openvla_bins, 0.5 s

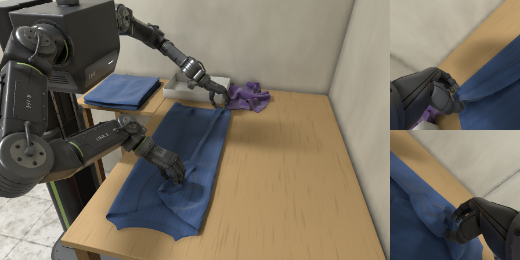R -64 138 830, 21 85 48, 95 -5 -32, 28, tips 13 19 105, 17 60 105, 3 60 105, -11 60 102, -23 62 92. L 110 -105 1219, 21 85 48, -95 6 31, 29, tips 12 -19 104, 18 -60 105, 3 -60 105, -10 -61 102, -23 -62 92. Base. Camera 612, 0 -84 -54

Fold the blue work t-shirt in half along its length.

138 117 122 139 105 163 126 128 122 128 128 135 128 128 135 128 128 135 128 128 135 128 126 119 120 140 107 163 128 128 134 128 128 122 128 128 122 128 128 122 128 128 122 128 128 128 128
